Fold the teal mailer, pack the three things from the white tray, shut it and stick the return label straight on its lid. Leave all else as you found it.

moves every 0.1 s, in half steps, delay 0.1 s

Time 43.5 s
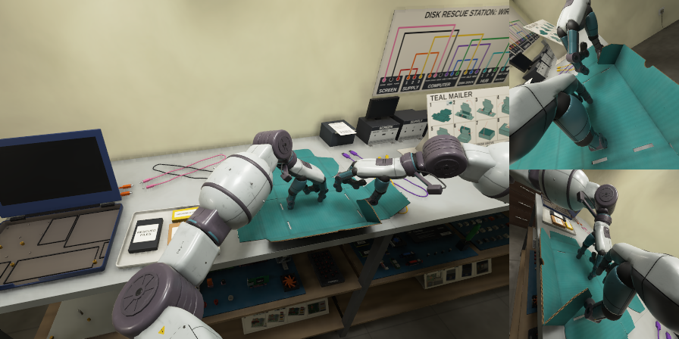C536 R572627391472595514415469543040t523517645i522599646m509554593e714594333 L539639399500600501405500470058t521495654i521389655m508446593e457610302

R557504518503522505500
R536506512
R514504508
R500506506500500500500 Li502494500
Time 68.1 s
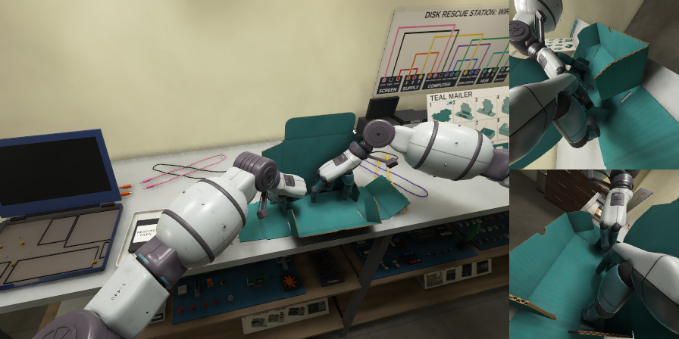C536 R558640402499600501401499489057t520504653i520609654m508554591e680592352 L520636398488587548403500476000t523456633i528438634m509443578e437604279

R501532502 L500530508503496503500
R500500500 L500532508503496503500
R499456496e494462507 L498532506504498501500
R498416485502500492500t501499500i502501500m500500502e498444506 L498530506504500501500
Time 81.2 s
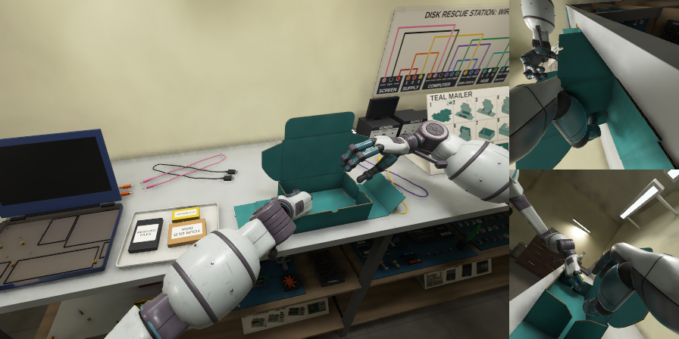C536 R572613402429570488433429480066t522515653i530602655m506602654e699618336 L521635399473544586404499470000t524457634i528439634m508442577e434618265

R542478514499500498500e522482494
R580476524e537476485
R590490527501500496500e540480482
R594504528e539486480
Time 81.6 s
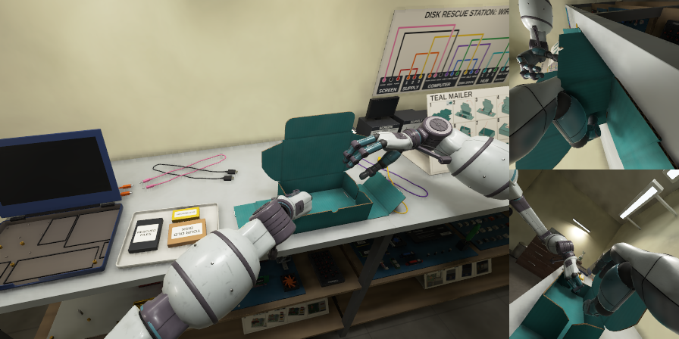C536 R578610403430570488432429480067t522515653i530602655m506602654e701616336 L521635399473544586404499470000t524457634i528439634m508442577e434618265

R593510530503500497500e537488479
R594518534509500496500e532490480
R592524536513500497500e525494484
R587534538517500498500e521500483
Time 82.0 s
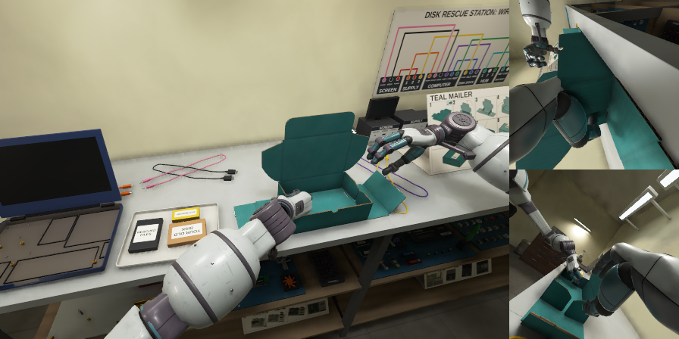C536 R597611408431572491431431478067t522515653i530602655m506602654e709613332 L521635399473544586404499470000t524457634i528439634m508442577e434618265

R577546538521500499500e517506484
R555556534522500502500e510512486
R532560525518500503500
R510544515510500501500
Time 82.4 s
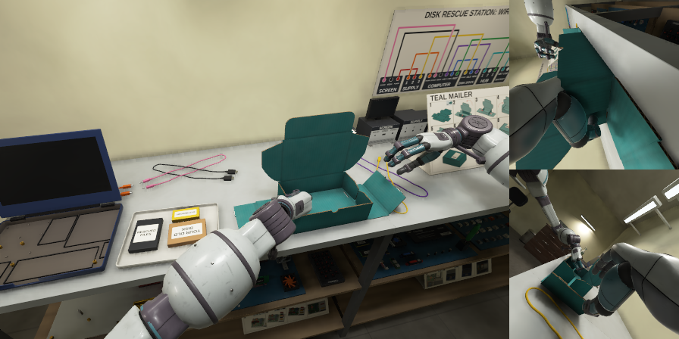C536 R614618415430572502431434469067t522515653i530602655m506602654e713614328 L521635399473544586404499470000t524457634i528439634m508442577e434618265

R502520509
R498504506
hold
Rt500502500i500498500m500498500
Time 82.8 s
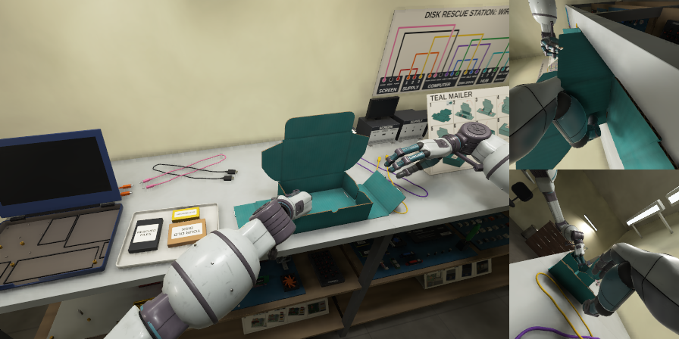C536 R615623417430571505432435465067t522515653i530602655m506602654e713616327 L521635399473544586404499470000t524457634i528439634m508442577e434618265

R496506501497502497500t500505500i500495500m500495500
R491508495495504496500
R490508491493506496500t500504500i500495500m500495500
R490508491493508496500t500504500i500495500m500495500
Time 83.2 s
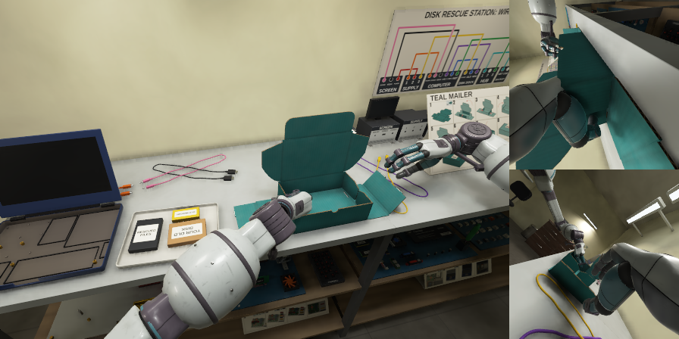C536 R615624416431572505430436467059t522518653i530598655m506598654e713616326 L521635399473544586404499470000t524457634i528439634m508442577e434618265

R490510491491508494500t500504500i500495500m500495500
R486512490491508494500t500504500i500495500m500495500
R484514489491508494500t500504500i500494500m500495500
R484516489491508495500t500504500i500494500m500495500
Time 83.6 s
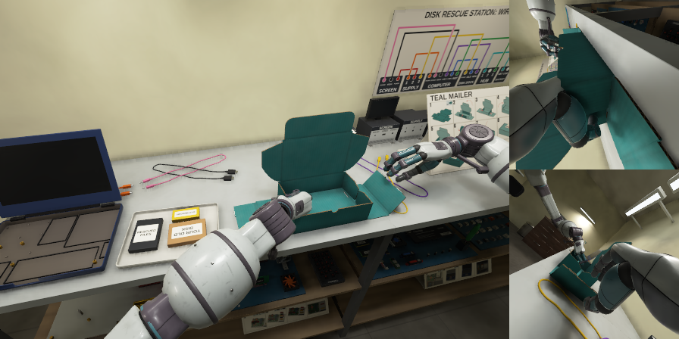C536 R613625413434575505426437475049t522522653i530592655m506592654e716616324 L521635399473544586404499470000t524457634i528439634m508442577e434618265

R484518489493506496500t499504500i500494500m500495500
R485518494495504496500t499504500i500494500m500495500
R484518498497502495500t500504500i500494500m500495500
R485520500t500505500i500494500m500495500e502496501
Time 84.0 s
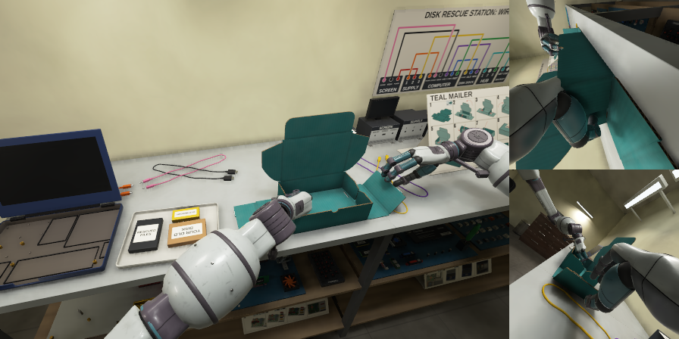C536 R610628410437578504423439481037t521527653i530584655m506585654e718616322 L521635399473544586404499470000t524457634i528439634m508442577e434618265

R487520501t500505500i500494500m500495500
R489520503501500498500t500505500i500494500m500495500
R487518503t500505500i500494500m500495500
R487516503t500505500i500494500m500495500
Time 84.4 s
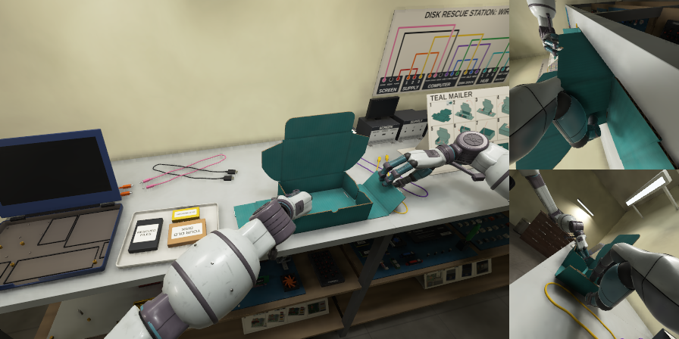C536 R608631410439579504422440482025t521532653i530577655m506579654e718616322 L521635399473544586404499470000t524457634i528439634m508442577e434618265

R491516502499500498500t500506500i500494500m500495500
R493514504t500506500i500494500m500495500
R493510504t500506500i500493500m500495500
Rt500506500m500495500
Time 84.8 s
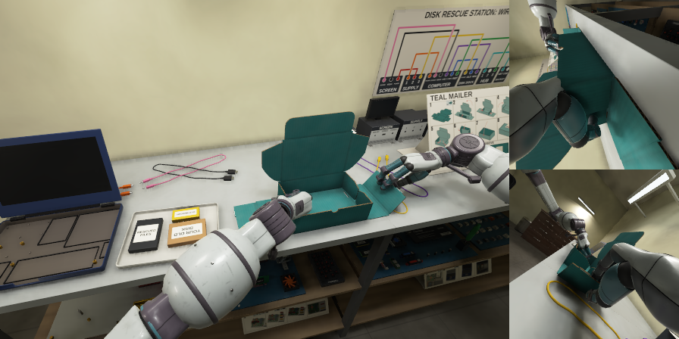C536 R606633409440580504421441482012t522539654i530570655m506573655e718617323 L521635399473544586404499470000t524457634i528439634m508442577e434618265

Rt500506500i500496499m500495500
R499504504t500506500m500495500
Rt500506498i500494498m500499499
Rt502517493i499486495m500496497
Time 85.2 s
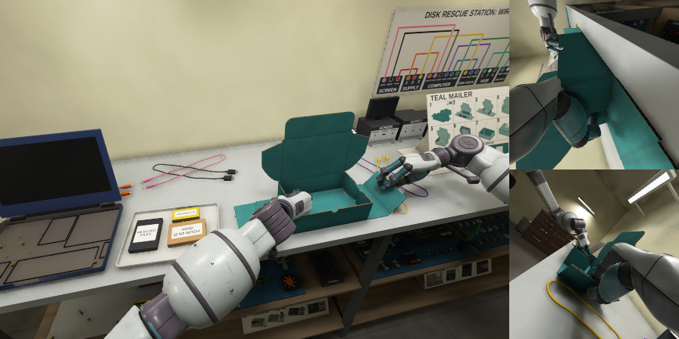C536 R606633409440580504421441482001t522545654i530566655m506567655e717617323 L521635399473544586404499470000t524457634i528439634m508442577e434618265

Rt503528488i499478491m501493495
R497504503501500498500t504530486i499477489m501492495
R495498505503500490500t504530487i500476489m501492496
R489492503505500483500
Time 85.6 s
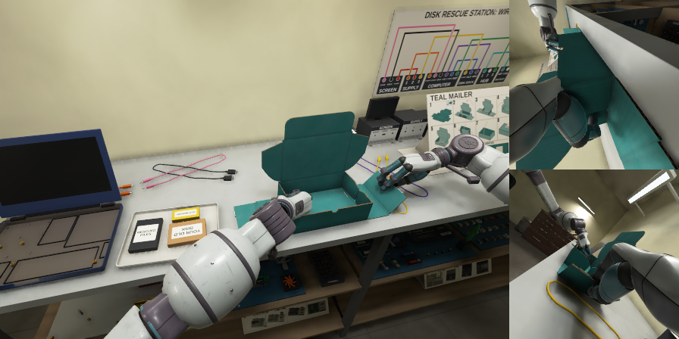C536 R606633409440580504421441482000t521547653i528564655m507565653e717617323 L521635399473544586404499470000t524457634i528439634m508442577e434618265

R483484502505500472500m500493497
R482482499507500467500t504530487
R478478498508500463500e493444527
R475478499508502463500e488444530
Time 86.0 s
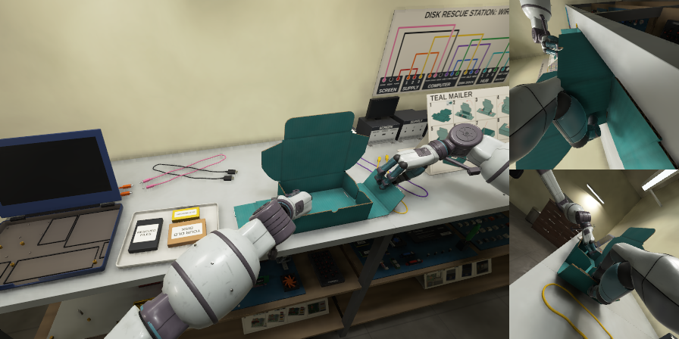C536 R604631409454589507412456479000t521547653i529564655m506565653e717610326 L521635399473544586404499470000t524457634i528439634m508442577e434618265

R473476499508502465500e481448532
R471478498508500465500e474452534
R468476497508500465500
R464474496508500465500
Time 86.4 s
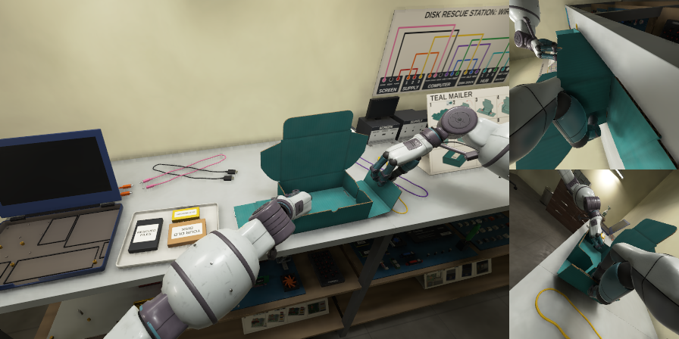C536 R600626408478597513404481478000t521547653i529564655m506565653e713600333 L521635399473544586404499471000t524457634i528439634m508443577e433617265

R458470495507500467500
R454466494508500471500
R448466492506500479500
R444470493502500486500e452464532
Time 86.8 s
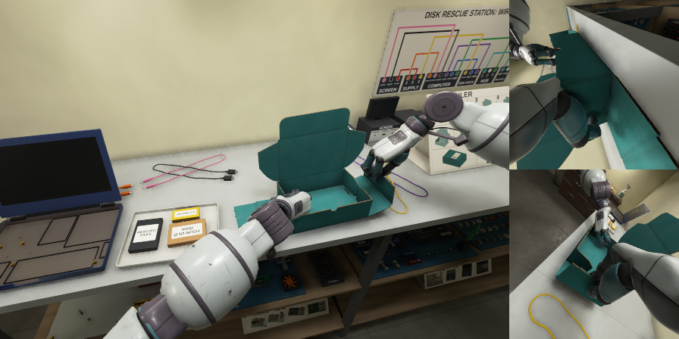C536 R593620406501598518403505478000t521547653i529563655m506565653e704591341 L520635399474543586404500471000t525457634i528439634m508443577e433617264

R442478492500498492500
R440482492502498494500
R446490493
R455496496499500498500
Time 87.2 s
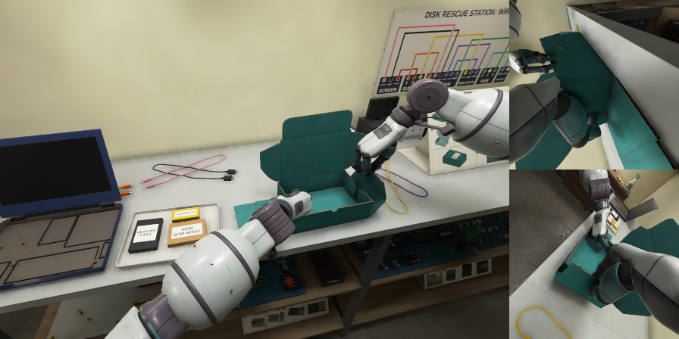C536 R583613404509597521403513478000t521547653i529563655m506566654e695585347 L521635399473544586404499471000t524457634i528439634m508442577e434618265

R473502499
R487504503
hold
hold
